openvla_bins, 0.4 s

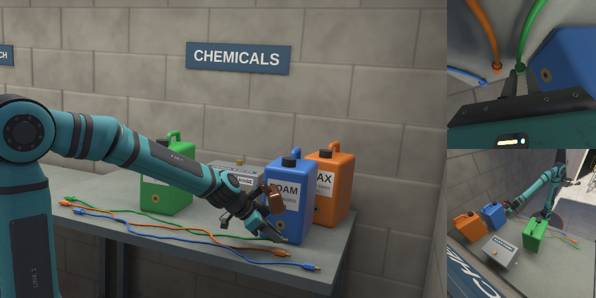R 155 253 1208, 71 63 30, -6 -37 93, 19. Camera 520, 6 -98 -20

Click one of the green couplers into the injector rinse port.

83 83 126 118 72 139 0
